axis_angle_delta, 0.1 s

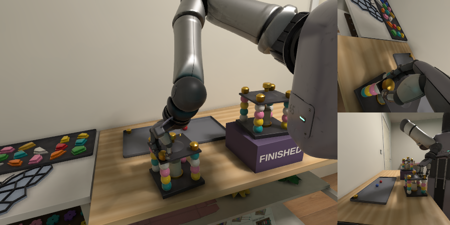R 384 -112 953, -1 0 -100, 79 -61 -1, 21, tips 12 22 104, 20 56 106, 6 56 105, -8 33 55. Base. Camera 255 316 1239, 22 -91 -36, -98 -20 -9

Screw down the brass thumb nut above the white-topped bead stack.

position: 0.1 0.0 0.0; rotation: 0.00 -0.03 -1.00 7.8; gripper: 0.3; thumb: 0.3 2.2 -0.8; index: -0.2 -1.1 -0.4; middle: -0.1 -0.9 -0.4; ring: 0.0 0.0 -0.3
base: 0.0 0.0 0.0
